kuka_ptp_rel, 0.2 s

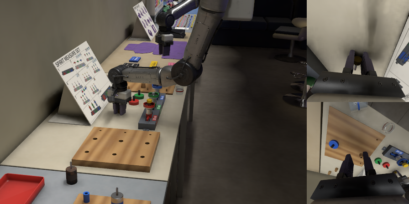R joints 11 74 -51 124 53 -69 14, 297 -379 188, 0 0 -100, -58 81 0, 28. L joints 11 -9 -18 70 -4 -83 -87, 439 50 16, 0 -2 -100, 96 -29 0, 20. Torso joints 606. Base. Camera 57 1659 701, 13 -92 -36, -99 -15 2

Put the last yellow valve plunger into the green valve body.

L: PTP_REL {A1 -1.18, A2 0.19, A3 -2.07, A4 4.85, A5 -2.41, A6 -4.07, A7 0.53}
L: GRIP(0.0)
